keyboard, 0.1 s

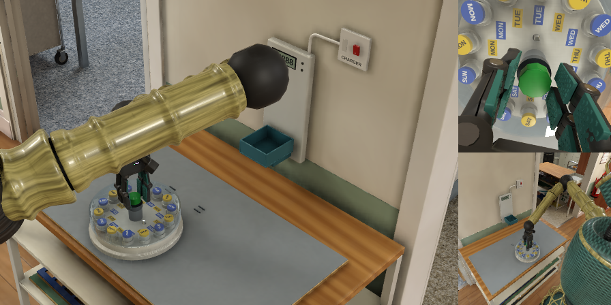R -220 1119 1379, -1 100 0, -83 -1 -56, 41. Base. Camera 1243, 1 58 81, 100 -2 0

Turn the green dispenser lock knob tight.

> q11
